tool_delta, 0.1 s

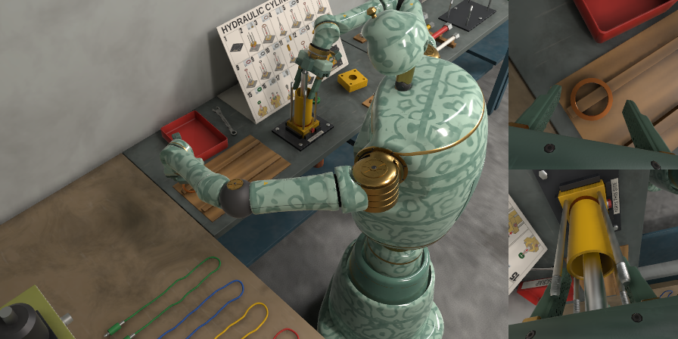R 123 1096 1367, -33 90 -30, 68 1 -73, 59. L -244 1213 1103, 2 90 44, 100 -1 -3, 80. Base. Camera 1271, -3 73 68, 100 4 0

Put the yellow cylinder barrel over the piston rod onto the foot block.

R500500500500500500515 L497502514501500501500 B500500500
